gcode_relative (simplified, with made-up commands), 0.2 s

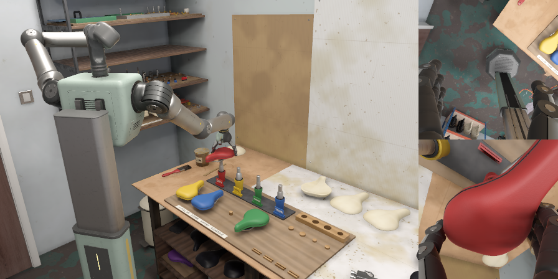R 697 -334 197, 14 4 -99, -7 100 3, 118, tips 0 -69 145, 23 66 147, 0 66 147, -23 64 147. L 451 263 602, 0 0 -100, 0 -100 0, 126, tips 0 76 145, 23 -74 147, 0 -74 147, -23 -74 147. Base. Camera -1207 -859 1059, 89 29 -36, 29 -96 -5

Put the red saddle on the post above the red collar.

T1 G91 G1 X-0.2 Y0.4 Z-5.5 A0.0 B0.0 C0.0 S103.4
